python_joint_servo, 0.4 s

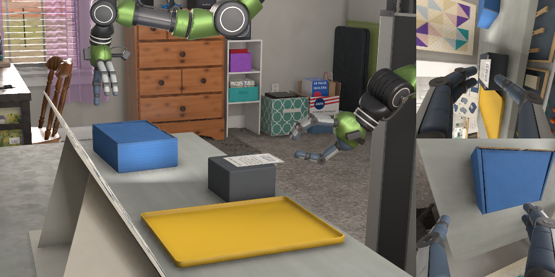R joints 14 38 63 -18 -92 -107, 677 -359 149, 4 34 -94, -3 94 34, 126, tips 0 -74 145, 12 73 146, -12 73 146. L joints 3 -43 121 22 -48 -31, 368 154 102, 91 -33 -25, -26 1 -97, 30, tips 0 24 146, 12 -23 147, -12 -23 147. Torso joints 670. Base. Camera 1131 1341 454, -40 -88 -24, -91 41 1
right.servo_j([0.248, 0.655, 1.102, -0.323, -1.610, -1.863])
right.gripper.move(0.126)
right.move_thumb(0.000, -0.074, 0.145)
right.move_index(0.012, 0.073, 0.146)
right.move_middle(-0.012, 0.073, 0.146)
left.servo_j([0.058, -0.746, 2.115, 0.382, -0.839, -0.535])
left.gripper.move(0.030)
left.move_thumb(0.000, 0.024, 0.146)
left.move_index(0.012, -0.023, 0.147)
left.move_middle(-0.012, -0.023, 0.147)
torso.move(0.670)
base.move(0.000, 0.000, 0.000)

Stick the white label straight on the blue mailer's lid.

right.servo_j([0.248, 0.656, 1.100, -0.323, -1.609, -1.863])
left.servo_j([0.035, -0.608, 1.991, 0.362, -0.845, -0.500])
left.gripper.move(0.026)
left.move_thumb(0.000, 0.021, 0.145)
left.move_index(0.012, -0.020, 0.146)
left.move_middle(-0.012, -0.019, 0.146)
